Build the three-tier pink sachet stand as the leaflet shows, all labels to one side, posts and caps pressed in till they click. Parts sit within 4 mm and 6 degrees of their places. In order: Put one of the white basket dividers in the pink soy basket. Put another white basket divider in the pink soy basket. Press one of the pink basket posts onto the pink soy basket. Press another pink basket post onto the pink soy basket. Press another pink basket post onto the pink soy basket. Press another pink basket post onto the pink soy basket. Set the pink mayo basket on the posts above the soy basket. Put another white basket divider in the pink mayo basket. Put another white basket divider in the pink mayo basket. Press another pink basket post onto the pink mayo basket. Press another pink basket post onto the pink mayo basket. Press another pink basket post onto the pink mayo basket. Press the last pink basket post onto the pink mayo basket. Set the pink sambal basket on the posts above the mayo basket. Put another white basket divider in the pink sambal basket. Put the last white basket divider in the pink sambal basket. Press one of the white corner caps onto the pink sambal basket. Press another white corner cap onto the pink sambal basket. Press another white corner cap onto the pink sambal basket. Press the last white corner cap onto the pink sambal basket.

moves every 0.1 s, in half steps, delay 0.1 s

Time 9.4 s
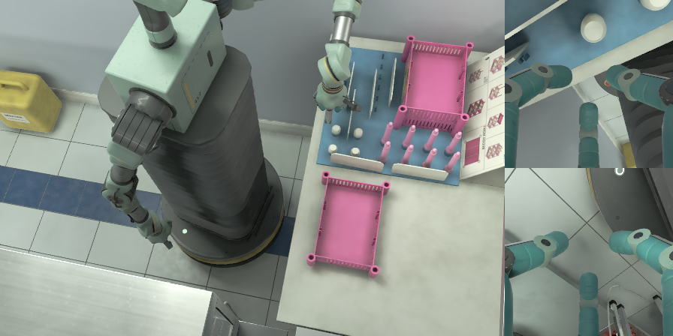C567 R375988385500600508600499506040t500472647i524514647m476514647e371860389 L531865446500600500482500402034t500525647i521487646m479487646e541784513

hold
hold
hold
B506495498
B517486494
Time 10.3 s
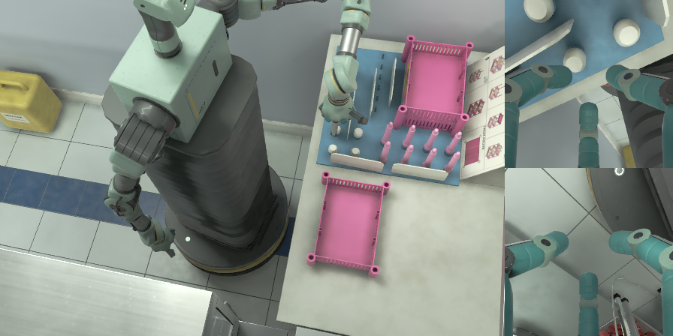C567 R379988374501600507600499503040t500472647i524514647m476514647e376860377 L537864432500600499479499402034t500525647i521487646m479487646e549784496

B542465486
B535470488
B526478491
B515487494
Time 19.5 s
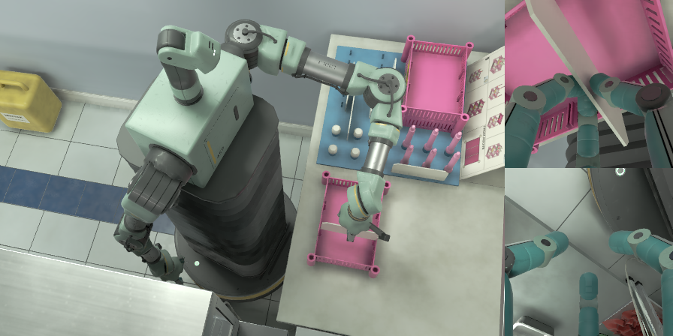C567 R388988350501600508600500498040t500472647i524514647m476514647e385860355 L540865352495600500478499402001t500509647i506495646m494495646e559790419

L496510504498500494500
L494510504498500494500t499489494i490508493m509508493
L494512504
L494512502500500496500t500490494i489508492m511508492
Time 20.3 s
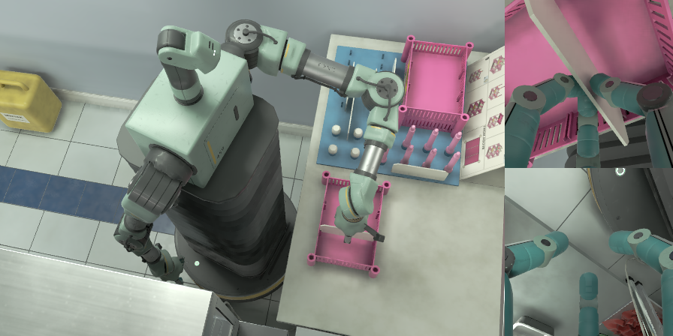C567 R388988350501600508600500498040t500472647i524514647m476514647e385860355 L539870352500600499478499402000t500510646i506496646m494496646e558792418

L498510502
L498512502
L500512502
L500512502
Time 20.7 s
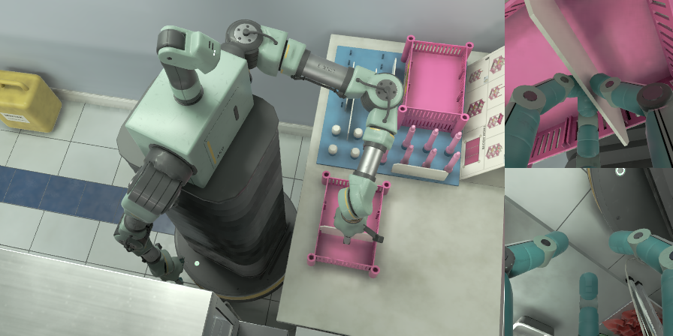C567 R388988350501600508600500498040t500472647i524514647m476514647e385860355 L539873352500600499478499402000t500510646i506496646m494496646e558794418

L498512504
L498512504
L498512502
L500512502
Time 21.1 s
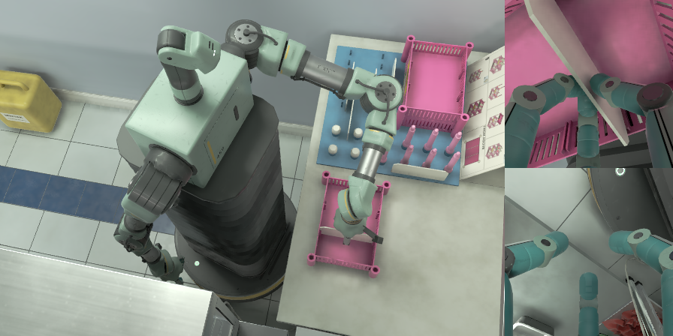C567 R388988350501600508600500498040t500472647i524514647m476514647e385860355 L539875353500600499478499402000t500510646i506496646m494496646e557795418

L498508502
hold
hold
hold
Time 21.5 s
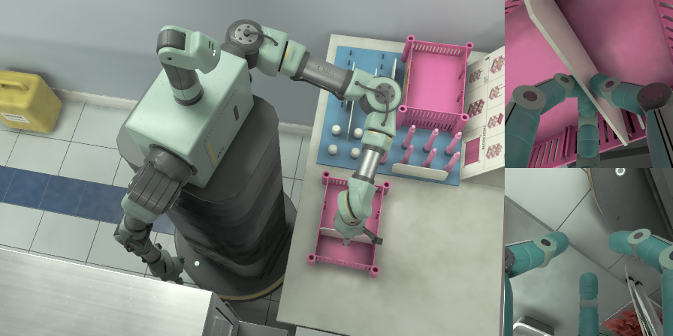C567 R388988350501600508600500498040t500472647i524514647m476514647e385860355 L539877353500600499478499402001t500510646i506495646m494495646e557796418

Lt500493497i493505496m507505496
L500496502t500498499i498501499m502501499
Lt500501500i501500500m499500500
L500492502t500502500i502499500m498499500
L498472502t500503499i503499499m497499499
L498448504500498500500t500505500i505497500m494497500
L502432516500494500500t500513500i513493500m487493500
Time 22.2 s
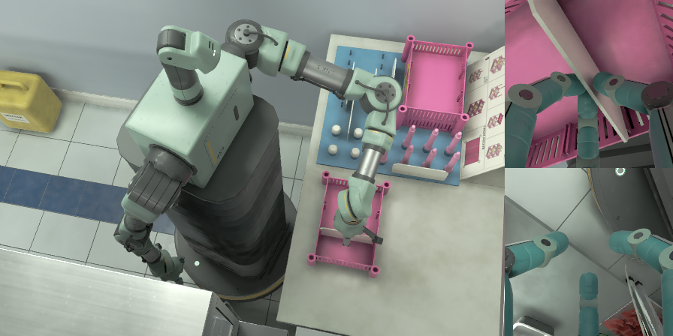C567 R388988350501600508600500498040t500472647i524514647m476514647e385860355 L539873353500600498478499402009t500514646i510494646m491494646e558794418

L507430538500486500500t500511501
L518436576500472500500t500507500
L525444611500456500500m496498501
L534456639500446500500
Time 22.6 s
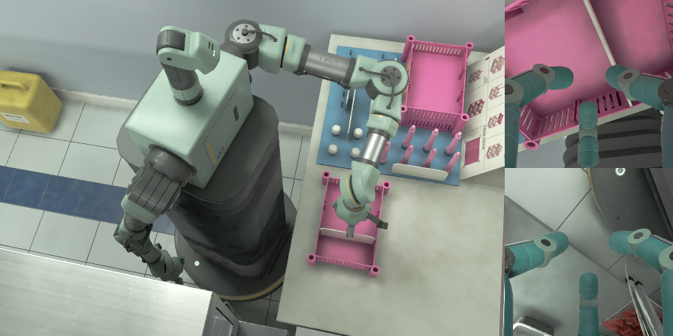C567 R388988350501600508600500498040t500472647i524514647m476514647e385860355 L541862363501600498493499400033t500525647i521487646m480487646e562787429

L536464651500442502500
L536474655502440502500
L534478657502438502500
L534484657502438500500
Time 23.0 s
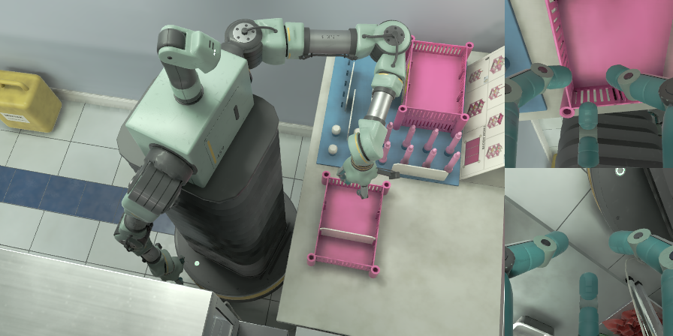C567 R388988351501600508600500498040t500472647i524514647m476514647e384860355 L548857390501600499529499404034t500525647i521487646m479487647e564784457

L536486657502438500500
L536490655502438500500
L536492655502438502500
L534498655502438502500
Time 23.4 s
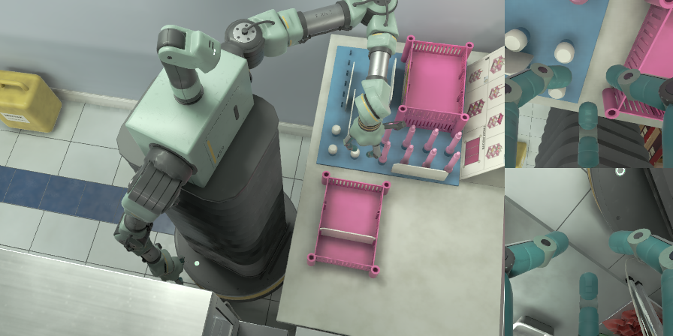C567 R388988350501600508600500498040t500472647i524514647m476514647e385860355 L554855414501600499558499419034t500525647i521487646m479487647e559783479

L534504655500438500500
L534514653500438500500
L534522653502438500500
L534534647502442500500
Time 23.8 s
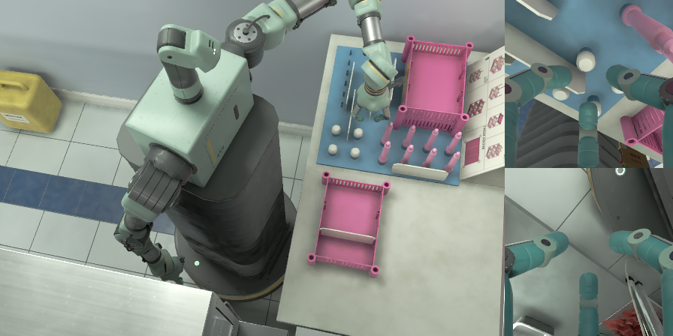C567 R388988351500600508600500498040t500472647i524514647m476514647e385860355 L560857441500600499584499446034t500525647i521487646m479487647e545783505

L532540635502446500500
L525540611500456500500
L518534582500468500500
L509520548500482500500
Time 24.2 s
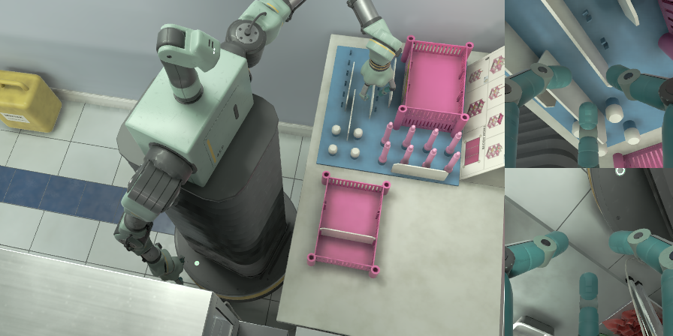C567 R388988351500600508600500498040t500472647i524514647m476514647e385860355 L566864464500600500597500475034t500525647i521487646m479487647e532782519

hold
L498500504502498498500
hold
hold
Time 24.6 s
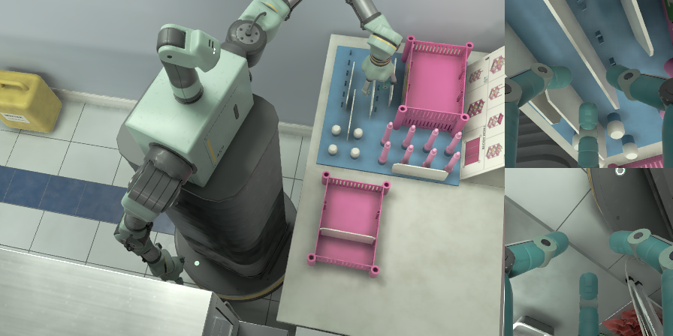C567 R388988351500600508600500498040t500472647i524514647m476514647e385860354 L567866468500600500598500480034t500525647i521487646m479487647e529781521

L496496498500500500500
L498498498t500496500i498502501m504503500
L498510498t500495500i497502501m505503500
L498524496t500495500i496503500m505503500
L496536496t500495500i495503500m505503500
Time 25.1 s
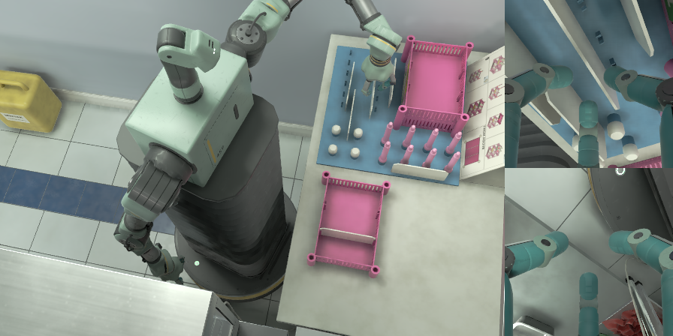C567 R388988350500600508600500498040t500472647i524514647m476514647e385860354 L567867468500600500598500480027t500521647i519489647m482489647e530782520

L496542498t500495500i495503500m505503500
L496534500t500495500i495503500m505503500
L496524500t500495500i495503500m505503500
Lt500495500i495503500m505504500
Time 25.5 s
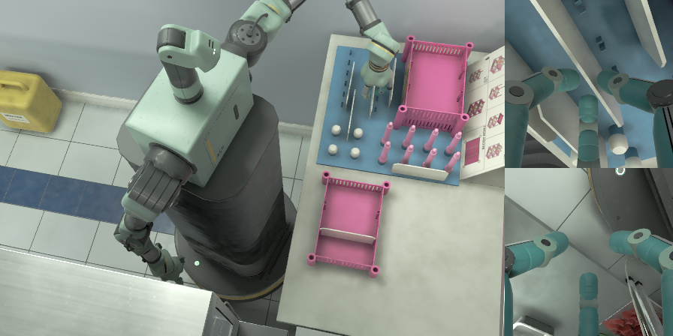C567 R388988351500600508600500498040t500472647i524514647m476514647e385860355 L567874468500600500598500480014t500515647i514492647m488493647e531784519

Lt500495500i495503500m505504500
L498498500t500495500i495503499m506504499
Lt500500499i495503500
L498498500i495503499
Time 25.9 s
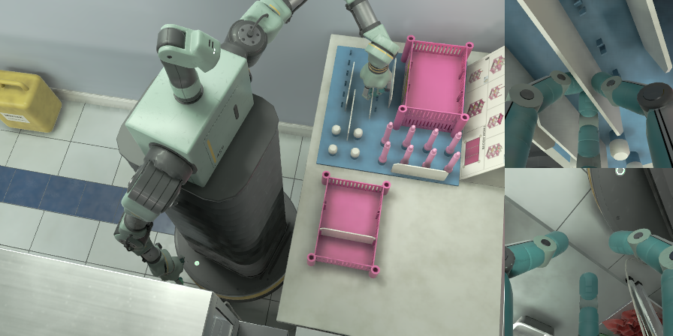C567 R388988351500600508600500498040t500472647i524514647m476514647e385860355 L567875468500600500598500480004t500511648i509495647m492495648e531784519

Lt500495498i496503497m505504497
Lt500490496i492505494m509505494
L498494498t500487495i488507492m514508491
L498476498i488507492
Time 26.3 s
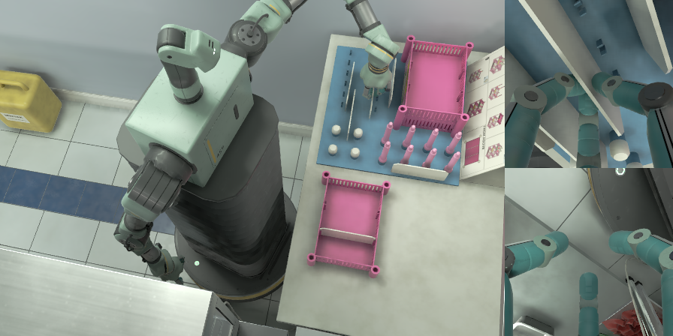C567 R388988351500600508600500498040t500472647i524514647m476514647e385860355 L567876468500600500598500480001t500510647i507496647m494496647e531784519

L496450496m513509491
L494424488500506500500
L489406472500514500500
L482396442502526500500
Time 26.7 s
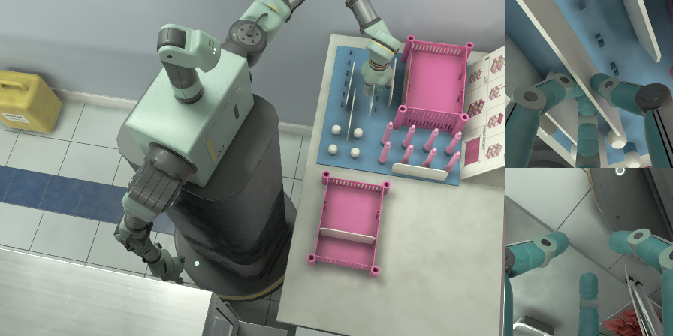C567 R388988351500600508600500498040t500472647i524514647m476514647e385860355 L567867467500600500598500479000t500510647i506495646m495496647e530782520

L474396415502540500500e537484473
L467406393502552500500e555484453
L463414383502558500500
L461426375504560500500
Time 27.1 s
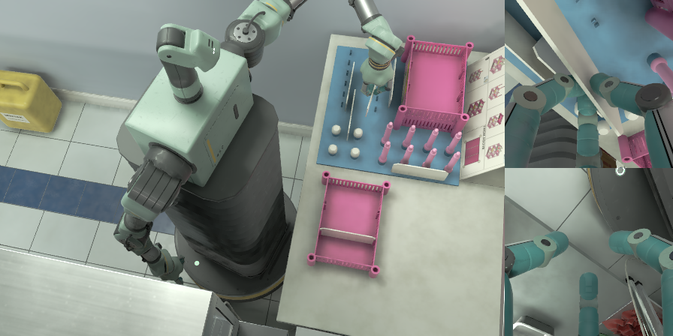C567 R388988351500600508600500498040t500472647i524514647m476514647e385860354 L562850452501600501590500455000t500510647i506495646m495496647e537779514

L461434371504562498500
L458444367502564498500
L456454363502568498500
L454468361502568498500e574476360
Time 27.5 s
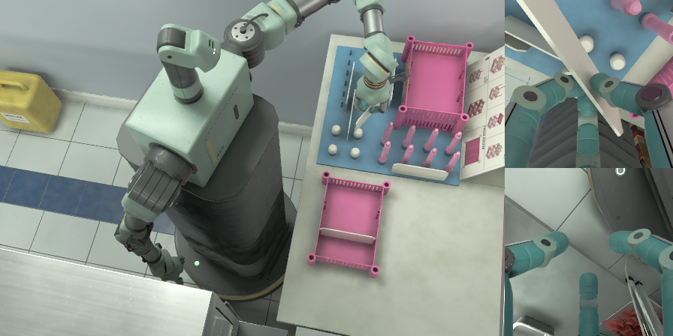C567 R388988350500600508600500498040t500472647i524514647m476514647e385860354 L556839429502600502566500425000t500510647i506495646m495496647e552776495

L454484359502570498500
L456502359500568498500
L456522361500568498500
L458542367500566498500
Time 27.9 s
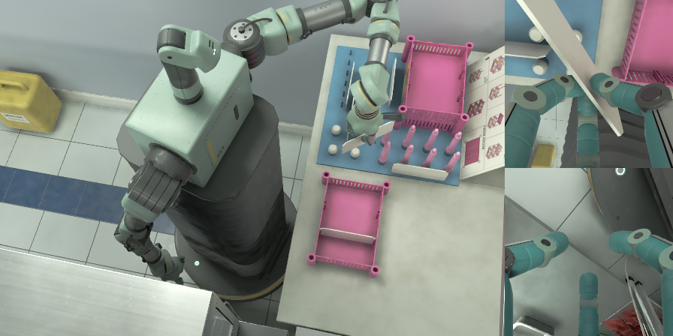C567 R388988350500600508600500498040t500472647i524514647m476514647e385860355 L549837405504600502530501405000t500510647i506495646m495496647e563774468

L459560375500562498500
L463574387498556498500
L467580403498548498500
L476574427498538498500
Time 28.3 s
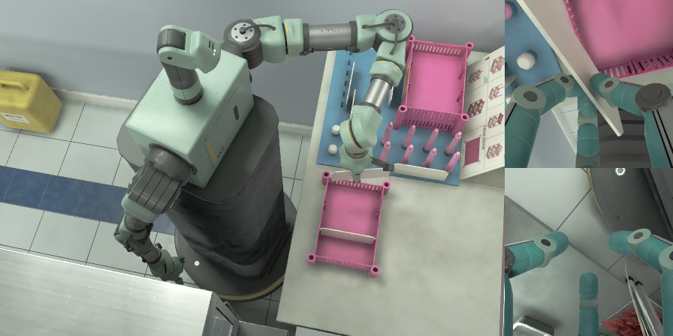C567 R388988350500600508600500498040t500472647i524514647m476514647e385860355 L542848383506600501493501400000t500510647i506495646m495496647e565780444

L483560450498526498500
L489536472
L494516490498506500500
hold
